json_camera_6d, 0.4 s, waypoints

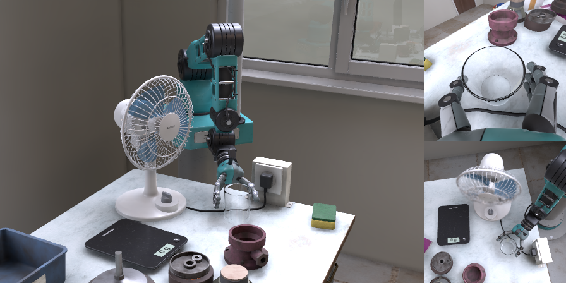R 69 163 1546, 18 74 -64, -97 5 -22, 98, tips 0 -57 122, 19 56 123, 0 56 123, -19 56 123. Camera 738, 2 -94 -34
{"arm": {"position": [0.069, 0.163, 1.546], "rotation": [0.126, -0.667, -0.734, -0.975, 0.054, -0.216], "gripper": 0.098, "thumb": [0.000, -0.057, 0.122], "index": [0.019, 0.056, 0.123], "middle": [0.000, 0.056, 0.123], "ring": [-0.019, 0.056, 0.123]}}

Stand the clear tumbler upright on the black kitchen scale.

{"arm": {"position": [0.069, 0.163, 1.546], "rotation": [0.126, -0.667, -0.734, -0.975, 0.054, -0.216], "gripper": 0.072, "thumb": [0.000, -0.044, 0.122], "index": [0.019, 0.041, 0.123], "middle": [0.000, 0.041, 0.123], "ring": [-0.019, 0.041, 0.123]}}
